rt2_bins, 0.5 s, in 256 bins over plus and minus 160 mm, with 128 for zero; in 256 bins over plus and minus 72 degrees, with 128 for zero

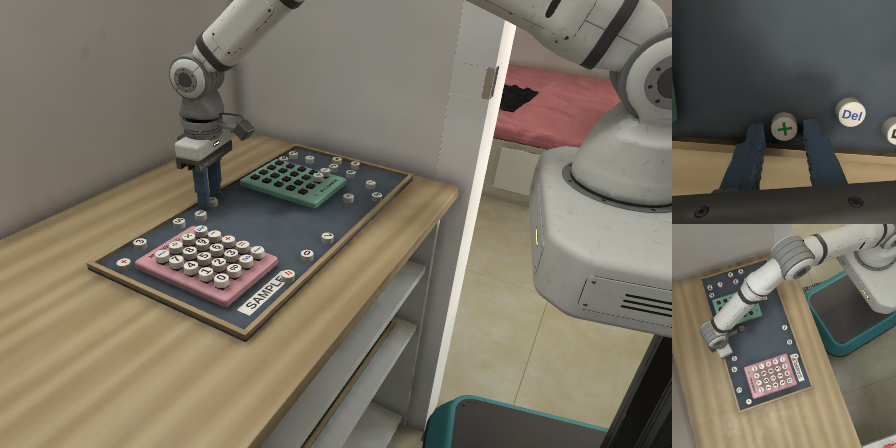R 726 3 25, -1 0 -100, 5 100 0, 30. Base. Camera 278 765 482, 22 -83 -51, -96 -28 4

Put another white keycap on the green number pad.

0 128 128 127 128 128 128 255 128 128 128
